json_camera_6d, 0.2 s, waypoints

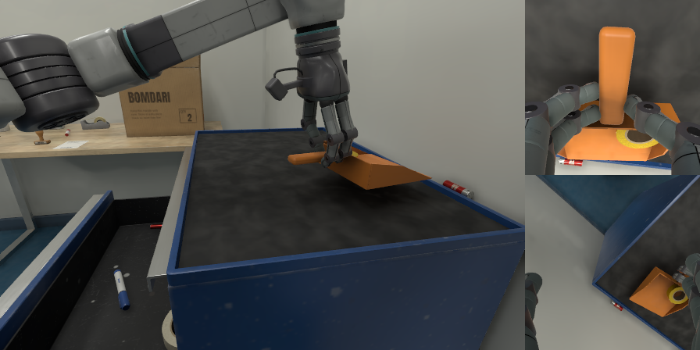R 192 -162 141, -1 93 37, -83 -21 52, 126, tips 0 -75 146, 12 74 147, -12 74 147. L 102 -36 423, 18 88 44, -36 -36 86, 17, tips 0 17 145, 12 -17 146, -12 -17 146. Camera 1159, 1 -93 -37
{"right": {"position": [0.192, -0.162, 0.141], "rotation": [-0.562, 0.298, -0.772, -0.827, -0.215, 0.519], "gripper": 0.126, "thumb": [0.000, -0.075, 0.146], "index": [0.012, 0.074, 0.147], "middle": [-0.012, 0.074, 0.147]}, "left": {"position": [0.102, -0.036, 0.423], "rotation": [-0.917, 0.310, -0.251, -0.357, -0.361, 0.861], "gripper": 0.017, "thumb": [0.000, 0.017, 0.145], "index": [0.012, -0.017, 0.146], "middle": [-0.012, -0.017, 0.146]}}

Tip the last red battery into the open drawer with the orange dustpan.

{"right": {"position": [0.192, -0.162, 0.141], "rotation": [-0.562, 0.299, -0.772, -0.827, -0.216, 0.519], "gripper": 0.126, "thumb": [0.000, -0.075, 0.146], "index": [0.012, 0.074, 0.147], "middle": [-0.012, 0.074, 0.147]}, "left": {"position": [0.138, -0.030, 0.422], "rotation": [-0.949, 0.271, -0.159, -0.258, -0.379, 0.889], "gripper": 0.003, "thumb": [0.000, -0.014, 0.127], "index": [0.012, 0.007, 0.136], "middle": [-0.012, 0.010, 0.132]}}
